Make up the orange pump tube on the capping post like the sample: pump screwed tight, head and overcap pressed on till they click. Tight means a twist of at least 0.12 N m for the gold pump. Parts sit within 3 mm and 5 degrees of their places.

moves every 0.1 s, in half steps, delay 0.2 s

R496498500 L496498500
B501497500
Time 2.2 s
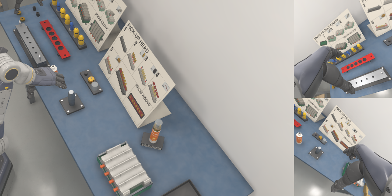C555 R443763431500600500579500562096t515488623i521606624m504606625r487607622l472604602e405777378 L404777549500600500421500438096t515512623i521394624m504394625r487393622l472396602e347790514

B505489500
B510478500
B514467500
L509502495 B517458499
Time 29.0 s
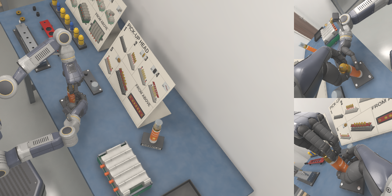C555 R459834474446529579583500556028t515525624i521568625m505569625r488567622l472565609e395835385 L458820475500600500456500590025t515474624i524434625m506434625r490458556l478459551e398794452

Rr500496499 Lt500503500i500496500m500496500
Lt500507500i500493500m500492500r500501502l501501503
L498498502t500505500m500494500r499501506
Lt500503500l501501506
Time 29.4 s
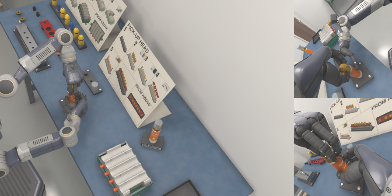C555 R459834474446529579583500556028t515525624i521568625m505569625r488567622l472565609e395835385 L458819474500600500458500591033t515478624i524430625m507431625r491459557l478460551e398794452

L498498502500478500500
L498500500500434500500t500499500r500500502e476516454
L496500500500404500500r500500502l500500502
L496498500500394500500r500500502l500500502e447524425
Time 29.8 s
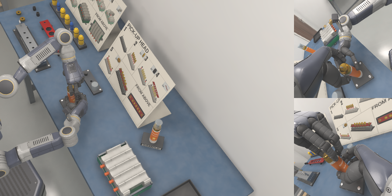C555 R459834474446529579583500556028t515525624i521568625m505569625r487567622l472565609e395835385 L458819474500600500451500587043t515483624i524425625m507425625r490460563l479461556e398795451

L496498502500390500500r500500502
L498500502500390500500e440518432
L498500502502392500500l500500501
L496498500502396500500
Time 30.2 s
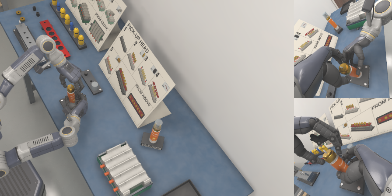C555 R459834474446529579583500556028t515525624i521568625m505569625r487567622l472565609e395835385 L458819475500600499404500527042t515482624i524425625m507425625r490460565l479461559e386800435

L498498500502396500500e469492463
L498498500502396500500
L498496498502396500500
L498498500502394500500
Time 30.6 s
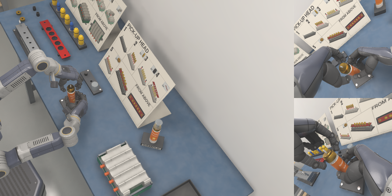C555 R459834474446529579583500556028t515525624i521568625m505569625r487567622l472565609e396835385 L458820475500600499414499449042t515482624i524425625m507425625r490460566l478461560e377801424

L498498502502392500500t500495500i500504500m500505500
L496498500502392502500e560444521
L496498500500392502500i500504500
L498496500500392500500t500496500i500504500m500505500
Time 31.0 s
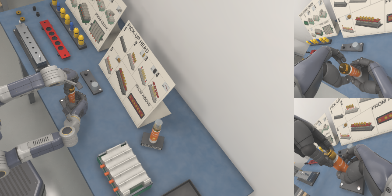C555 R459834474446529579583500556028t515525624i521568625m505569625r487567622l472565609e396835385 L458820475501600499478499402041t515481624i524425625m507426625r490460566l478461560e381795424

L496496502500404500500i500504500
L496496502500446500500t500497500i500504500m500505500
Lt500501500i500504500m500505500
Li500504500m499500500
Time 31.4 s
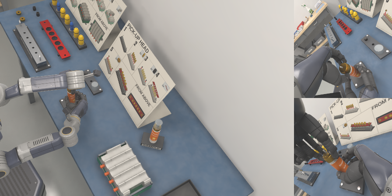C555 R459834474446529579583500556028t515525624i521568625m505569625r487567622l472565609e395835385 L458820475500600500554500416030t515477624i524431625m507432625r490460566l478461560e396781434

L498500500498514500500t502489498i499504499m499504498
L498502500498556500500t503473492i498509497m499510495r500499498l501500498e464532459
Rt501520494m499494498 L498502500500592500500t504465488i498514495m500515494r500500497
L496502500500606500500t503470489m500514494l501499497
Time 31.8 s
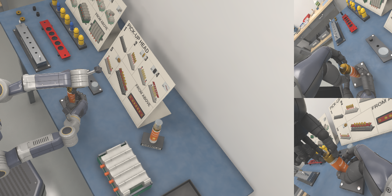C555 R459834474446529579583500556028t515525624i521568625m505569625r487567622l472565609e395835385 L458819475500600500557500418029t514477624i524434625m506434625r490460566l478461560e397780435

L498502502500608500500t503467488i498517495m500515494r500500497e431558460
L498502502500608500500t503464485i497518494m499517493r500500497l501500497
L498502500500608498500l500500498
L498502500502606498500r500500497l500500498e471546511
